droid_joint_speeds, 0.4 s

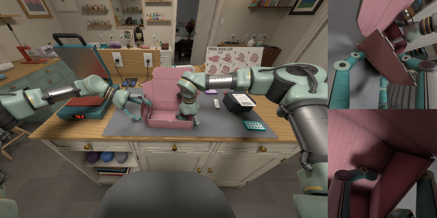R joints 104 24 -108 99 -119 101 -45, 517 -127 874, 11 -17 -98, -6 -98 16, 35, tips 0 -21 128, 24 15 132, -24 15 133. L joints 94 50 -98 94 -53 58 -90, 523 112 947, 2 -84 -54, -12 -54 83, 81, tips 0 48 147, 45 -26 150, -40 -21 148. Torso joints 265. Base. Head 1 41. Camera 106 3 1309, 75 1 -66, 2 -100 0

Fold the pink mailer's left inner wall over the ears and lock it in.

[0.00, -0.01, 0.00, 0.00, 0.00, 0.00, 0.01, 0.73, 0.000, 0.000, 0.000, 0.000, 0.000, 0.000, 0.000, 0.000, 0.000, 0.02, -0.01, 0.01, 0.06, -0.02, -0.07, 0.08, 0.57, 0.000, -0.045, -0.007, -0.042, 0.018, -0.009, 0.057, 0.025, -0.015, 0.000, 0.000, -0.001, 0.001, 0.00, 0.00]
